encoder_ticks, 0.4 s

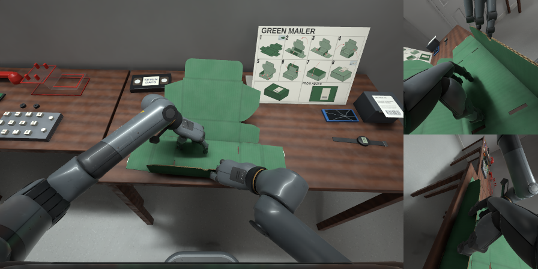R joints -18 39 -41 140 8 -51 -32, 376 -82 71, 49 -9 -86, 26 96 6, 48, tips 17 2 124, 27 89 125, 6 44 75, -13 40 67. L joints 29 30 -41 95 70 -71 -50, 505 29 18, 1 -2 -100, 6 100 -2, 50, tips 17 1 123, 27 -88 125, 6 -44 71, -13 -41 62. Torso joints 673. Base. Head 0 54. Camera 119 0 638, 58 0 -81, 0 -100 0
1843,2495,1577,3644,2141,1469,1690,48,17,2,124,27,89,125,6,44,75,-13,40,67,2378,2387,1582,3132,2842,1245,1475,50,17,1,123,27,-88,125,6,-44,71,-13,-41,62,673,0,0,2048,2048,2667

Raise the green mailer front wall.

1942,2481,1606,3552,2229,1482,1680,49,17,2,124,27,91,125,6,44,75,-13,40,66,2374,2384,1578,3117,2841,1254,1461,35,18,-8,124,27,-83,125,6,-44,67,-13,-41,58,672,0,0,2048,2047,2667
